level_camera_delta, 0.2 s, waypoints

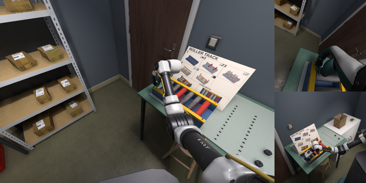R 129 537 615, 0 100 0, -45 0 89, 20, tips 15 29 124, 24 64 125, 6 65 125, -10 42 57, -22 42 52. Base. Camera 653, 0 71 71, 100 0 0

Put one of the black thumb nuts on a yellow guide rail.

R500502500500500500485t501513496i499492498m500493497r500500500l501499501
